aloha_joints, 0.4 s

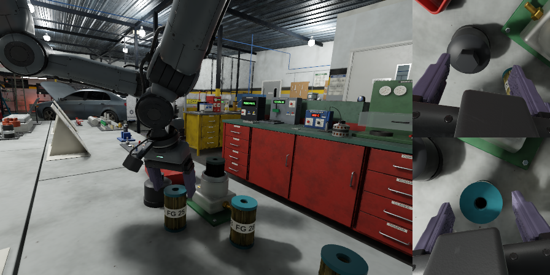R joints 61 14 -126 84 -26 -35 117, 378 -21 109, 28 18 -94, 56 -83 0, 81. L joints 7 3 -16 79 -42 -83 81, 425 118 142, 0 0 -100, 40 -92 0, 82. Torso joints 765. Base. Camera 164 -444 323, 58 80 -18, 81 -58 3
[0.126, 0.051, -0.279, 1.377, -0.740, -1.446, 1.421, 0.87, 1.057, 0.237, -2.191, 1.474, -0.448, -0.617, 2.034, 0.86, 0.765, 0.000, 0.000, 0.000]

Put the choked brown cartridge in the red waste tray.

[0.381, -0.042, -0.299, 1.130, -0.832, -1.476, 1.215, 0.87, 0.988, 0.210, -2.154, 1.352, -0.413, -0.579, 1.953, 0.44, 0.765, 0.000, 0.000, 0.000]
